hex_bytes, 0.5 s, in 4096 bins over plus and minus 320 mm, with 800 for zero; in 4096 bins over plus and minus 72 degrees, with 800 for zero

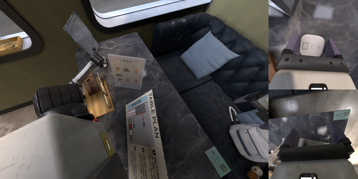R 439 333 61, 21 97 10, 45 0 -89, 94. L -293 642 558, -14 83 54, 96 0 26, 78. Base. Camera 1414, 0 91 41, 100 0 0

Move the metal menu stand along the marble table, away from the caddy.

80080080080080080000083B7FB7AC80080080014C800800800
